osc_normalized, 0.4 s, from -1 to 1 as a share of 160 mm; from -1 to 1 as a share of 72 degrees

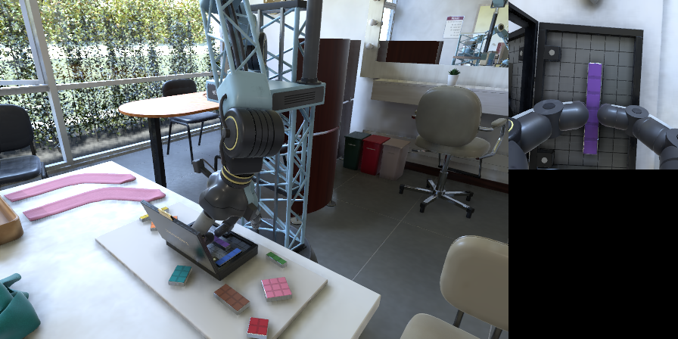R 561 452 42, 5 -40 -92, -99 -13 0, 8, tips 0 -17 158, 30 111 167, 0 14 160, -30 111 167. Base. Camera 887 933 438, -63 -68 -38, -74 68 1

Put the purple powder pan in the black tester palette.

[0.000, 0.000, 0.000, 0.000, 0.000, 0.000, 0.86, 0.000, -0.026, 0.007, 0.000, 0.000, 0.000, 0.000, 0.026, 0.003, 0.000, 0.000, 0.000, 0.000, 0.000, 0.000]
